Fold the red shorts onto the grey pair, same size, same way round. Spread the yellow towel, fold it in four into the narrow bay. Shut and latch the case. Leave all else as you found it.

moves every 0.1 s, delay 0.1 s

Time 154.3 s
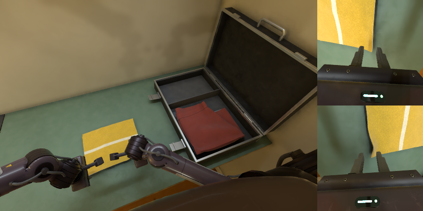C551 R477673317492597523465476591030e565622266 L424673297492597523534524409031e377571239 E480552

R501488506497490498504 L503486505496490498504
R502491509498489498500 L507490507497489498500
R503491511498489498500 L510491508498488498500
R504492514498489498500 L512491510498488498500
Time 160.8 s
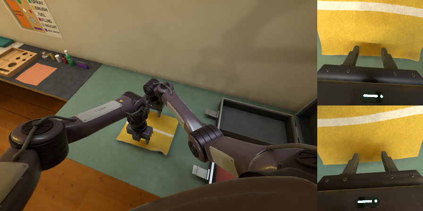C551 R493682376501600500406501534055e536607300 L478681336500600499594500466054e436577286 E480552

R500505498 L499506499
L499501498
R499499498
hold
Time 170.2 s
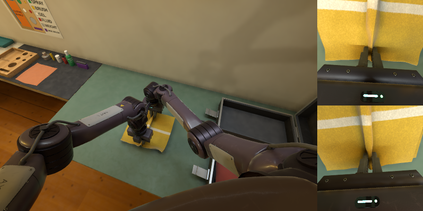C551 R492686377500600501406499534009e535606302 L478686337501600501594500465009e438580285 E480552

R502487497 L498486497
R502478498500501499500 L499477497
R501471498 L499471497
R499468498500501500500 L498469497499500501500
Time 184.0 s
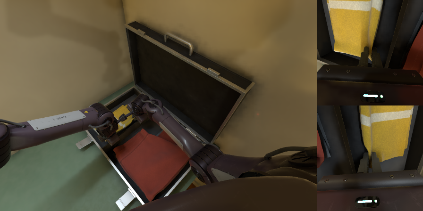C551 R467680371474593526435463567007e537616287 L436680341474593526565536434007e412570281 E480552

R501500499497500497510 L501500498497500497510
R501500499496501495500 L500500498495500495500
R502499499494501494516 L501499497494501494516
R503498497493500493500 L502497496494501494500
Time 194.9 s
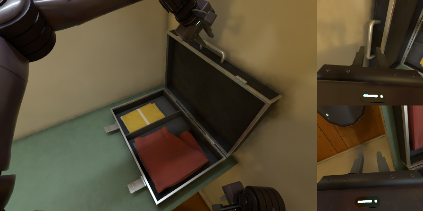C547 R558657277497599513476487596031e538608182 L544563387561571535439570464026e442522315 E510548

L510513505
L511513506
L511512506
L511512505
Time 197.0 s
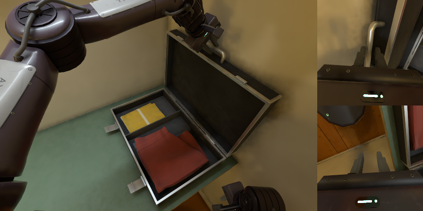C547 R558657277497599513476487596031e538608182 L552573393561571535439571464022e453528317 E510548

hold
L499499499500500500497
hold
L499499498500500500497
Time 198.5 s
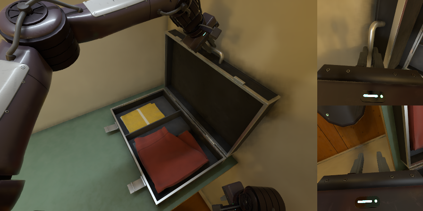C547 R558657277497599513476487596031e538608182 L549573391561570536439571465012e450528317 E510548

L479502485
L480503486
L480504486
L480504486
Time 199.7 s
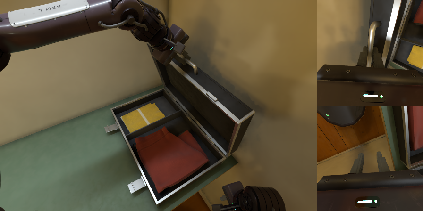C547 R558657277497599513476487596031e538609182 L524576376561570536439571465012e418529313 E510548

L482508487
L482509487
L483509488
L483509488
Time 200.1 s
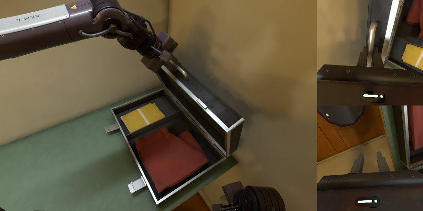C547 R558657277497599513476487596031e538609182 L515580371561571535439571465012e409531309 E510548

L484509488
L484510488
L484510488
L485510489
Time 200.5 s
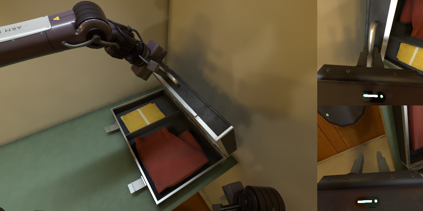C547 R558657277497599513476487596031e539609182 L508583367561571535439571465012e401534305 E510548

L489508491
L493506493e493501494
L497503496
hold
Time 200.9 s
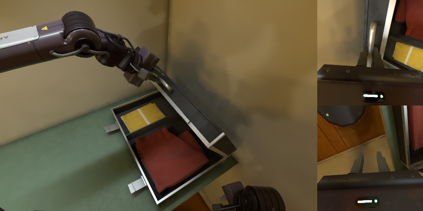C547 R558657277497599513476487596031e539609183 L502587364561571535439571465012e396536301 E510548

hold
L499502496
L495505494
L490509491
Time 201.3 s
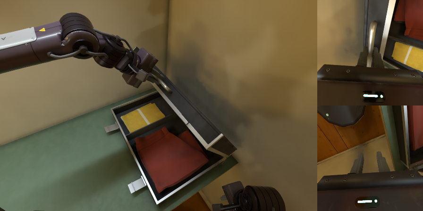C547 R558657277497599513476487596031e539609183 L501588363561571535438571465012e394536300 E510548

L487511489
L486512488
L486513488
L486513488
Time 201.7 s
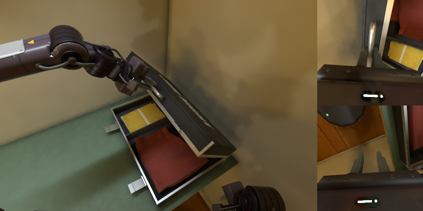C547 R558657277497599513476487596031e539609182 L495592359561571535438571465012e389540295 E510548

L487513489
L488513489
L487514489
L487515489
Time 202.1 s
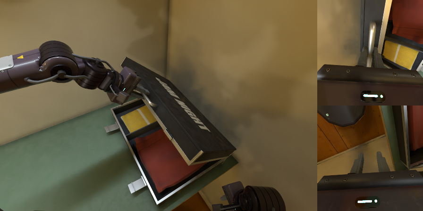C547 R558657277497599513476487596031e539609182 L487600355561571535438571465012e384543289 E510548

L488515490
L488515490
L488515490
L489516490
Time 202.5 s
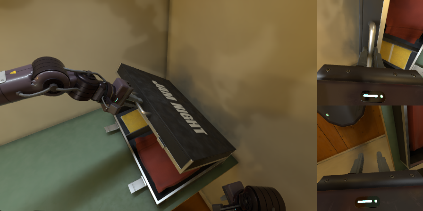C547 R558657277497599513476487596031e539609183 L481607351561571535438570465012e380547282 E510548

L489516491
L489516491
L490516491
L490517492
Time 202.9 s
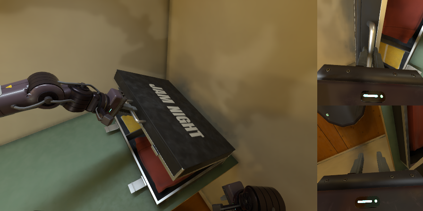C547 R558657277497599513476487596031e539609183 L475615348561571535438570465012e377549277 E510548

L490518492
L491517492
L491518492
L491519492
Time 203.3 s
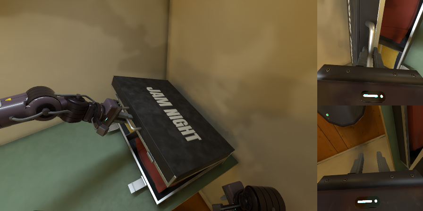C547 R558657277497599513476487596031e539609183 L470624345561571535439571465012e375551272 E510548

L492518493
L492518493
L492519493
L493519493
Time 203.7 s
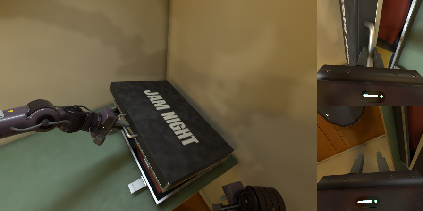C547 R558657277497599513476487596031e539609183 L467632343561571535439571465012e374553270 E510548

L493519494500500500500
L494519494
L494519494
L494520495
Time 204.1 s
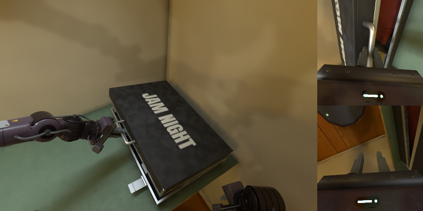C547 R558657277497599513476487596031e539609183 L463643340561571535439571465012e374554270 E510548

L495521495e503502509
L496520495
L496519496
L496521496
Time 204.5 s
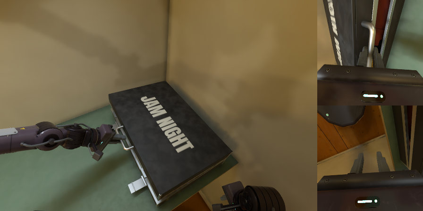C547 R558657277497599513476487596031e539609183 L461652339562571535439571465012e375555273 E510548

L497520496
L498515497
L499510497
L500504498
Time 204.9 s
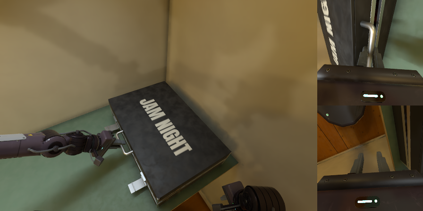C547 R558657277497599513476487596031e539609183 L459662338562571535439571464012e377558277 E510548

L500499498
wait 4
L502497499
hold
L502496499
hold
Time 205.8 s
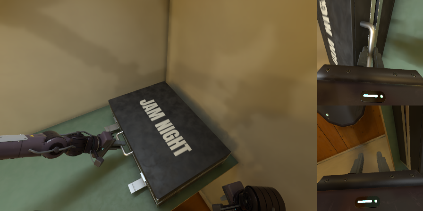C547 R558657277497599513476487596031e539609183 L459663338561571535439570464012e378558278 E510548

hold
hold
L502498498
L502500498
L501502498
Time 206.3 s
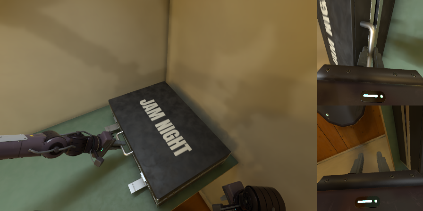C547 R558657277497599513476487596031e539609183 L459662338561571535439570464012e378558277 E510548

L501502498
L501502499
L501502499
L501502499
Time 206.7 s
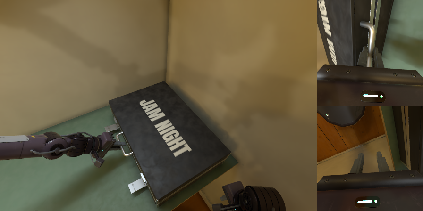C547 R558657277497599513476487596031e539609183 L459664338561571535439570464012e378559278 E510548

L501502499
L501501499
L500501499
L500502499
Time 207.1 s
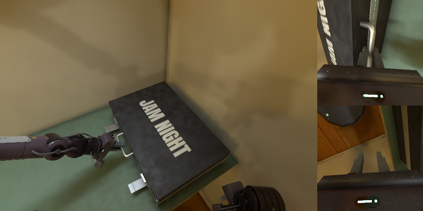C547 R558657277497599513476487596031e539609183 L459666338562571535439571464012e379560279 E510548

L500504499
L500505499
L499507499
L501500500500500500500
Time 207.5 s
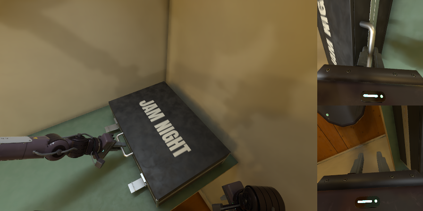C547 R558657278497599513476487596031e539609183 L459666338562570535439571465012e379560280 E510548

L499498498
hold
hold
hold
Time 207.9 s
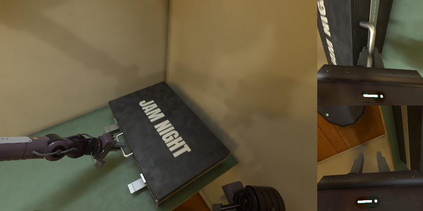C547 R558657277497599513476487596031e539609183 L459666338562570535439571465012e379560279 E510548

hold
L500499498500500501514
L499499498
hold
hold
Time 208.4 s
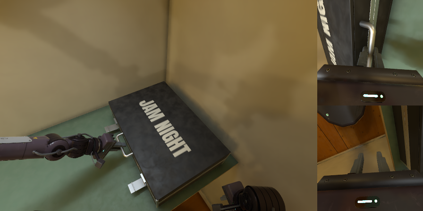C547 R558657277497599513476487596031e539609183 L459666338562571535439571464012e378560280 E510548

hold
hold
hold
hold
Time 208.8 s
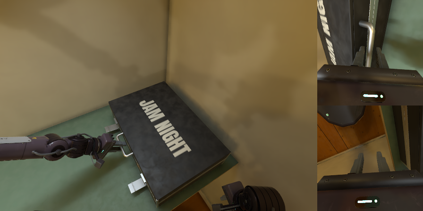C547 R558657277497599513476487596031e539609183 L458666338562571535439571465026e378560280 E510548

hold
hold
L501500499
hold
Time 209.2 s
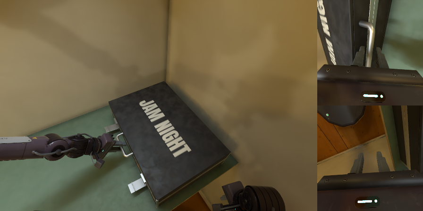C547 R558657277497599513476487596031e539609183 L458666338561571535439571465026e378560280 E510548

L501500499
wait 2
L500498498
L497494496
L493488495
